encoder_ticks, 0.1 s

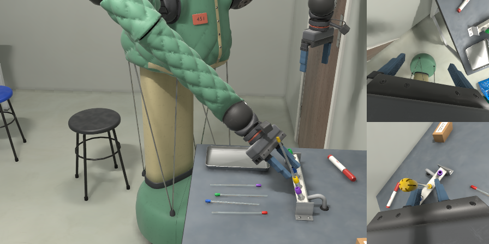R joints -58 135 24 110 -4 -23 143, 857 -324 96, 76 27 -60, 13 -95 -27, 34. L joints 138 20 -138 119 125 -51 66, 639 48 253, 0 0 -100, 0 -100 0, 110. Torso joints 647. Camera 1460 -1184 766, -69 56 -46, 63 78 -1
1392,3588,2316,3301,2006,1790,3674,34,3619,2278,474,3399,3471,1466,2801,110,647

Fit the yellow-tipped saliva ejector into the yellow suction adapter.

1411,3576,2306,3322,2007,1783,3665,60,3620,2278,474,3400,3470,1466,2801,110,647
